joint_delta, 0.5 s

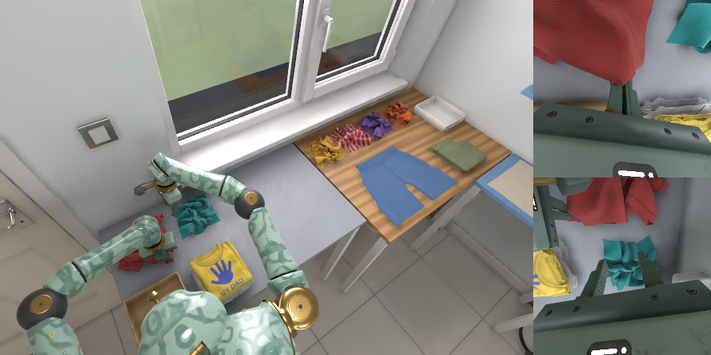R joints 120 14 -89 56 -118 118 88, 669 -97 150, -2 9 -100, 100 9 -1, 48. L joints 125 9 -110 85 134 -84 84, 556 -10 46, -2 -7 -100, -20 -98 7, 3. Torso joints 137. Base. Camera 47 -44 1049, 49 -37 -79, -55 -83 5

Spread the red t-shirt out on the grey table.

R500500500500500500500500 L592524497545536465582497 B500500500
